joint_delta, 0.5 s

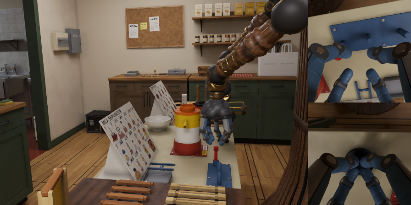R joints 45 52 -133 112 37 -75 44, 364 -66 809, 0 0 -100, 69 72 0, 9, tips 0 -14 178, 14 1 178, 0 15 178, -15 0 178. L joints 80 78 -133 127 52 -65 6, 396 364 932, -1 0 -100, -59 81 0, 46, tips 0 33 179, 33 0 179, 0 -33 179, -33 0 178. Torso joints 552. Base. Camera 382 1612 1337, 22 -96 -19, -98 -22 -3

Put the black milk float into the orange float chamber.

R505529531576528445517491t500505498i493499496m500494497r507500496 L500499499499499500500501t500501499i500500500m500500500r501500500 T501 B500500500
